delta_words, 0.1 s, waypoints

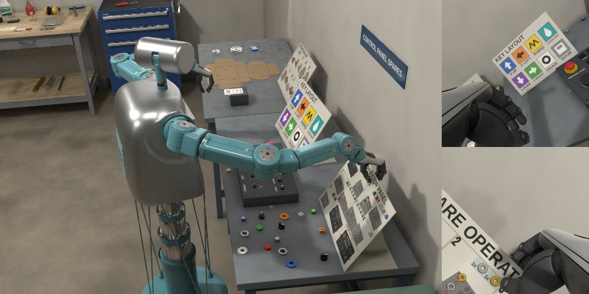R 495 1053 1424, 14 99 1, 98 -14 10, 7, tips 18 35 124, 25 58 125, 7 55 124. L -133 985 2126, 0 100 1, -95 0 -32, 8, tips 15 -35 125, 24 -58 125, 6 -59 126. Base. Camera 1304, -3 53 85, 100 6 0

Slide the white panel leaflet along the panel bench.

R down 1 away 1 tipaway 0 open 33t498483500i499515500m500518501 L right 1 away 1 open 1t500501500i500499500m500500499 B500500500
